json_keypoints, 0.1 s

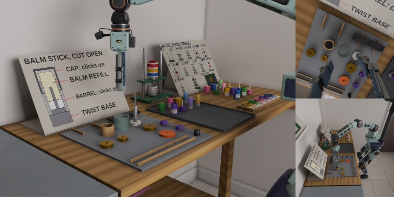R 588 384 182, 0 0 -100, 65 -76 0, 68. Base. Camera -276 1187 441, 65 -71 -26, -74 -68 1
{"arm": {"points": [588.4, 383.1, 301.8, 559.6, 417.2, 182.0, 616.5, 349.9, 181.6]}, "base": [0.0, 0.0, 0.000]}

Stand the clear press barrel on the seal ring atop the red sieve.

{"arm": {"points": [588.4, 383.2, 300.7, 559.5, 417.3, 181.0, 616.5, 350.0, 180.5]}}
